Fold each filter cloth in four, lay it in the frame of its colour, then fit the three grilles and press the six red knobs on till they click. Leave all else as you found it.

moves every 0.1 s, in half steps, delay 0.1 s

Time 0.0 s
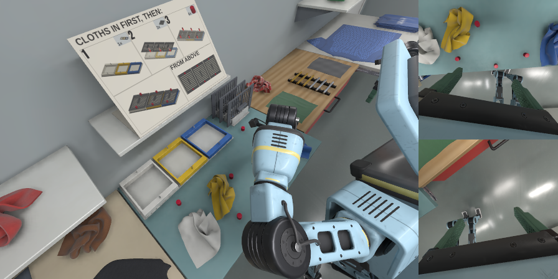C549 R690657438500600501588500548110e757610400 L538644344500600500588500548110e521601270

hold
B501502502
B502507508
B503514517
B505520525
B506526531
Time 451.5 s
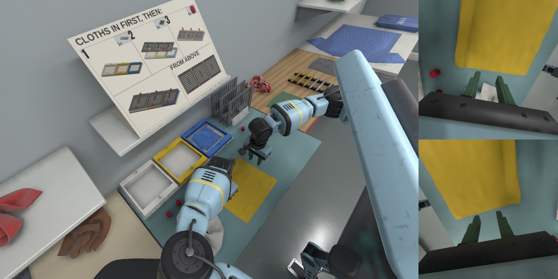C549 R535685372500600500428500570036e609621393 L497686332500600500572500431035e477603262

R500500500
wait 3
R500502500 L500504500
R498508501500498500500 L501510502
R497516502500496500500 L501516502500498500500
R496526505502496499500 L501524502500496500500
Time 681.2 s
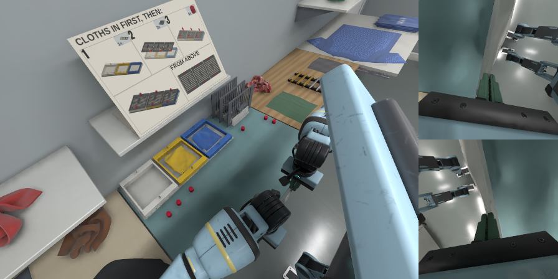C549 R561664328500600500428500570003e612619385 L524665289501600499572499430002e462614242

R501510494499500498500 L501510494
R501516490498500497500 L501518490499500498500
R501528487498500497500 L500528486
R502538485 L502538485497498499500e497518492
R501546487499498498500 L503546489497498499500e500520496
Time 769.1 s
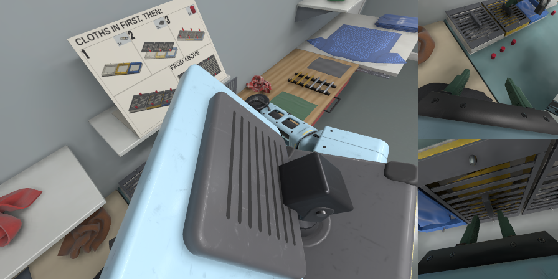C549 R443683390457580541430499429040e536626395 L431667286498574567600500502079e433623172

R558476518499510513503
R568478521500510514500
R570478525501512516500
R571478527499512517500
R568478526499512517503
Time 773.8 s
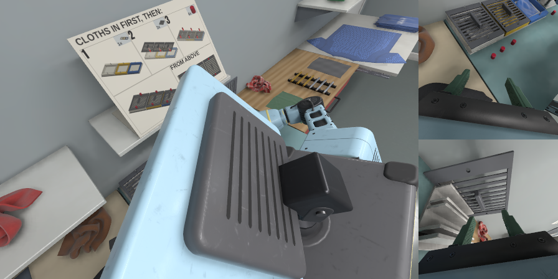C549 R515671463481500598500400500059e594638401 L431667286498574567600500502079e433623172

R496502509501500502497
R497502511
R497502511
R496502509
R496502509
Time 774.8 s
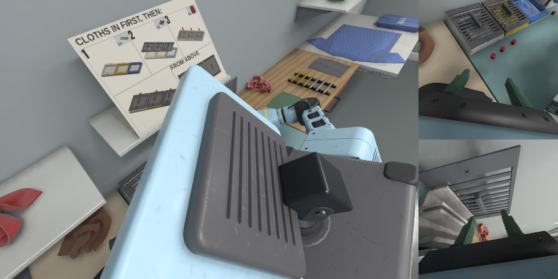C549 R513672469481499598502400499056e591639401 L431667286498574567600500502079e433623172

R499500510501500502497
R497502511
R497504511
R496502509
R496502509
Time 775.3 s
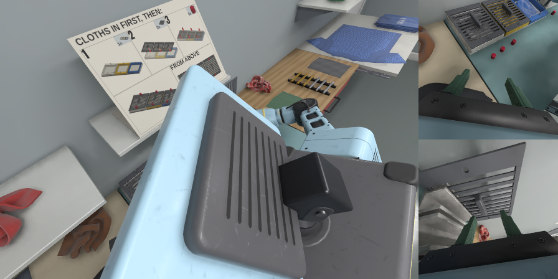C549 R512673471481498598503400499053e590640401 L431667286498574567600500502079e433623172

R497502511
R497502511501500502500
R497500511
R497502511
R497500511
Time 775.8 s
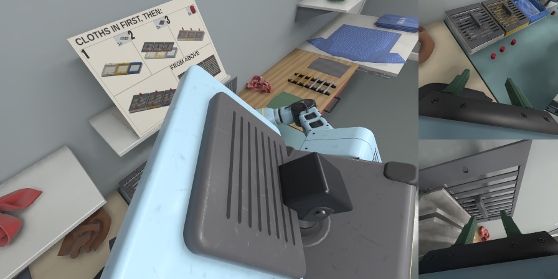C549 R511674475481498598503400498053e588641401 L431667286498574567600500502079e433623172

R496500509e492494503
R497500511
R497500511
R497502511
R499500513
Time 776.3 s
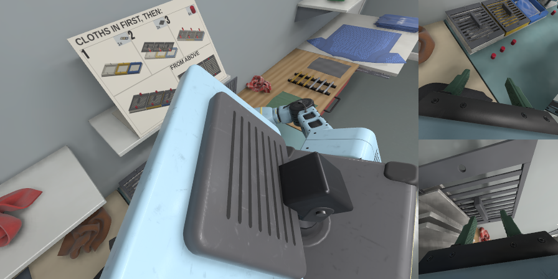C549 R510674478481498598503400498053e586640401 L431667286498574567600500502079e433623172

R497500511
R497500511
R499500510
R499500510
R497500511
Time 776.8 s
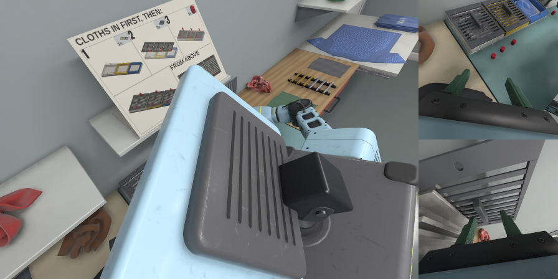C549 R510674480481498598503400498053e585641401 L431667286498574567600500502079e433623172

R497502511
R497502511
R497500511
R498498508
R500500507
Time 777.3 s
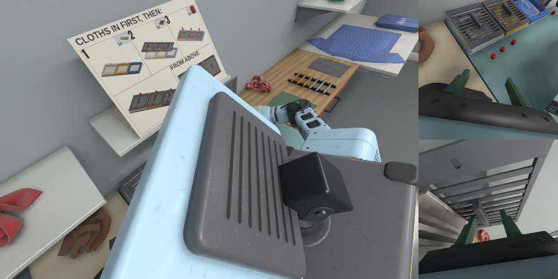C549 R509674483481498598503400498053e583641401 L431667286498574567600500502079e433623172

R500500504
hold
R498500501
hold
hold
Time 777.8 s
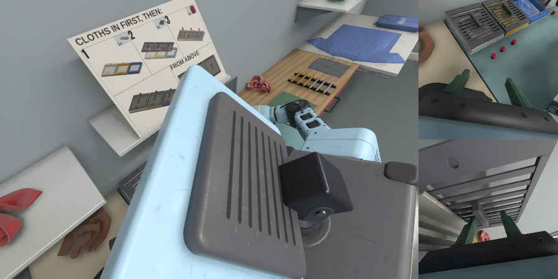C549 R509674485481498598503400499053e583641401 L431667286498574567600500502079e433623172

hold
R500500500500500500491
hold
hold
hold
R500500500500500500491
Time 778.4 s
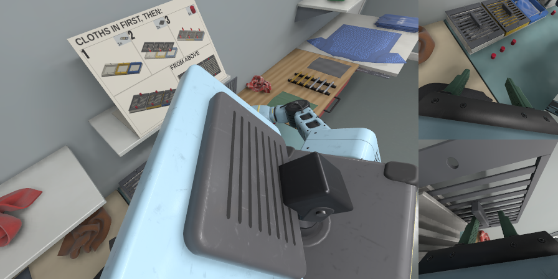C549 R509674485481498598503400498044e583641401 L431667286498574567600500502079e433623172

hold
hold
hold
R502498499500500500491
hold
hold
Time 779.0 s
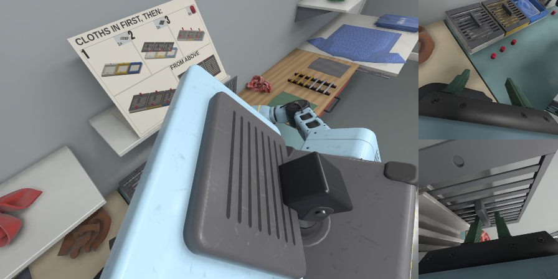C549 R509674485481498598503400499026e583641401 L431667286498574567600500502079e433623172

hold
R500500500502500499491
hold
R499500498500500500500
hold
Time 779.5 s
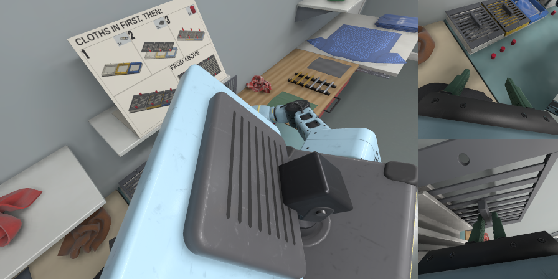C549 R509674485481498598503400498018e583641401 L431667286498574567600500502079e433623172

R500498500500500500492
hold
hold
hold
R502500499500500500493
hold
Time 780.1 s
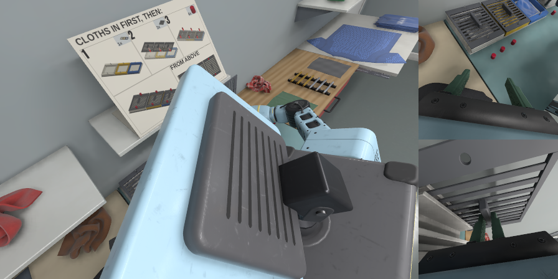C549 R509674485481498598503400498014e583641401 L431667286498574567600500502079e433623172

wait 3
R500498500
R500494500
R500488500
R502482499
R502476499
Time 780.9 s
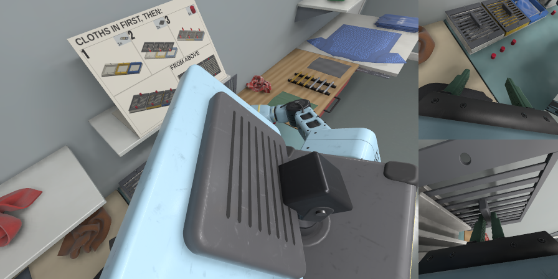C549 R509672485481498598503400498014e583641401 L431667286498574567600500502079e433623172

R502474499
R501474497
R501474497
R502472499
R502474499
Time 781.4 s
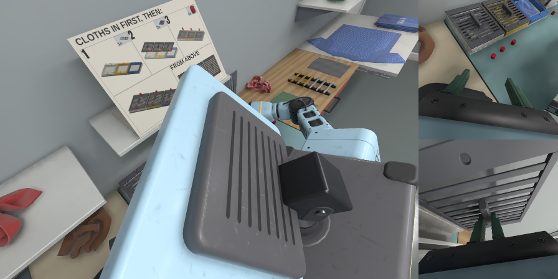C549 R509666484481498598503400498014e585638402 L431667286498574567600500502079e433623172

R500476500
R500482500
R500486500
R500490500
hold
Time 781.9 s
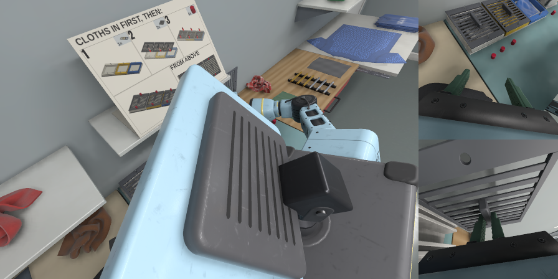C549 R510660484481498598503400498014e587636402 L431667286498574567600500502079e433623172

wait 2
R499500498
R500498496
R501498487502498499500
R502496477501498497500
R504494465500498496500
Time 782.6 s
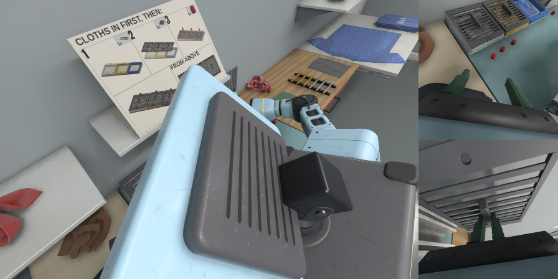C549 R510660483481498598503400498014e588636402 L431667286498574567600500502079e433623172

R505492455500498496500e521484499
R505490447501496494500
R504490446501496494500
R505492443501496494500
R503490444500494493500
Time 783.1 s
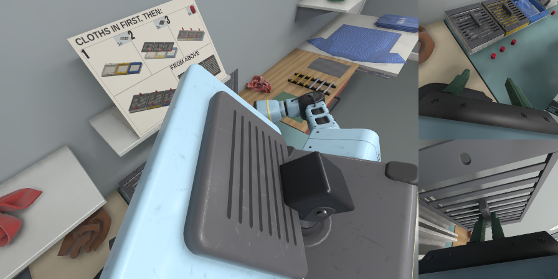C549 R511658469477499597497400498014e595632401 L431667286498574567600500502079e433623172

R500490448501492490500
R500492451501490487500
R498494454502488480500
R495494458502486477500
R492494460501482476500
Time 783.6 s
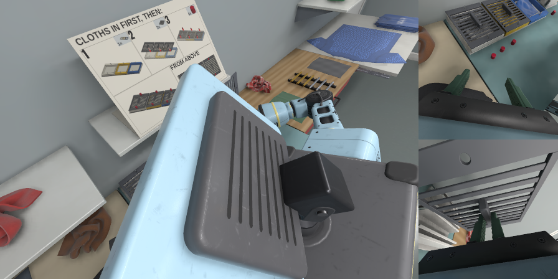C549 R511656455468502595484401496014e602629400 L431667286498574567600500502079e433623172

R492494460500482474500
R493494459501482476500
R492496458501482476500
R493496459500482474500
R492496460500482474500
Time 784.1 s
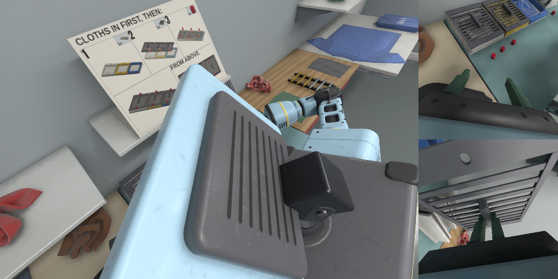C549 R509655444454511588461408491014e608625398 L431667286498574567600500502079e433623172

R493496462501482476500
R491500466501482476500
R489504471501484476500
R486506478500484474500
R486508481499482475500
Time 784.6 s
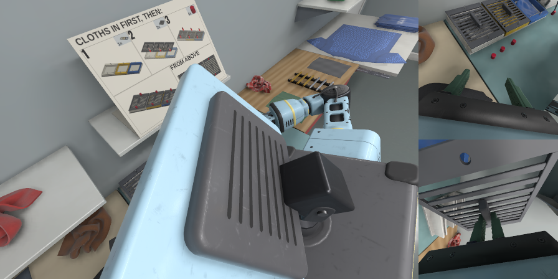C549 R507655435445521581444419483014e611623397 L431667286498574567600500502079e433623172

R484510482500482477500
R484512482501482476500
R485512483500482474500
R487512482500482474500
R487512482501482476500
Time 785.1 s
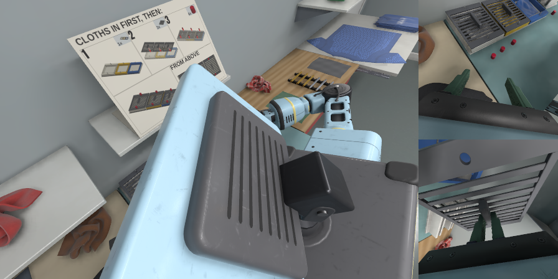C549 R502658430439537570428437471014e611622398 L431667286498574567600500502079e433623172

R487510482501482476500
R487512482500482474500
R486512481500482474500
R485512483500482474500
R486512485500484474500
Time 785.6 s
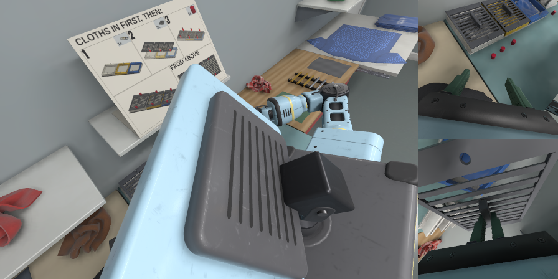C549 R499661425439550561421454459014e608621399 L431667286498574567600500502079e433623172

R483514485501484476500
R479518489501482476500e470496512
R477520493500482474500
R476522496500482474500
R474524495500482474500
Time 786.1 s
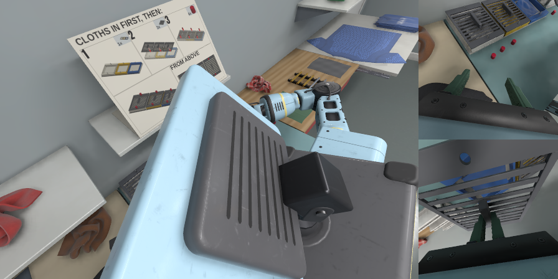C549 R493666422444564552420474445014e601621402 L431667286498574567600500502079e433623172

R474524495501484476500
R474524495501484476500
R475526497501484476500
R474524500501484478500
R472522504501488483500
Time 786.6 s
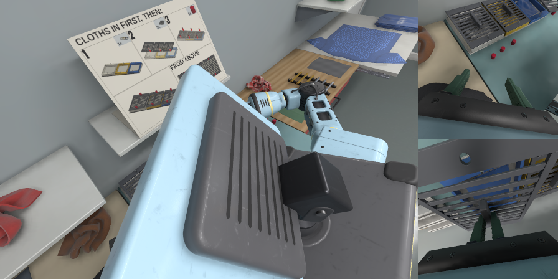C549 R486673421453577544426493433014e588622404 L431667286498574567600500502079e433623172

R471522506501492487500
R473522510500496493500
R475522513
R475520513500500500500
R477516512
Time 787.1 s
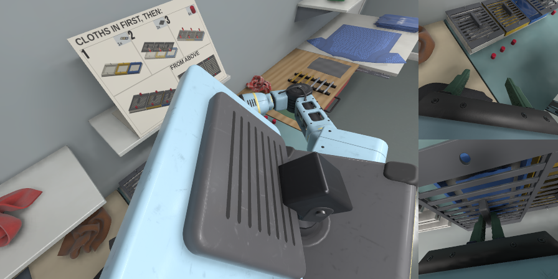C549 R479680423459581541431501428014e578624405 L431667286498574567600500502079e433623172

R483514511
R491512508
R493510504500498500500
R495506503
hold
